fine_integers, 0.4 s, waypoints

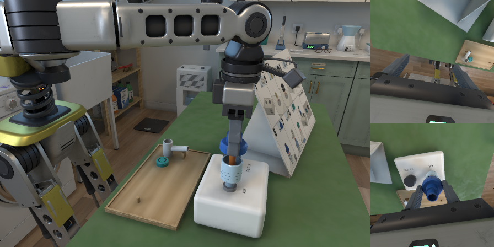R 592 -160 1008, 0 0 -100, 9 -100 0, 49. L 441 268 1118, 0 0 -100, 0 -100 0, 110. Camera 638 -601 1251, -28 86 -43, 95 31 1
59219,-15973,100833,31358,1337,-8,4908,44144,26815,111826,-31410,-3,-2,11000

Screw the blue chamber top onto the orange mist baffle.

59205,-15937,100565,31340,1335,57,3869,44126,26811,111842,-31416,-4,-2,11000
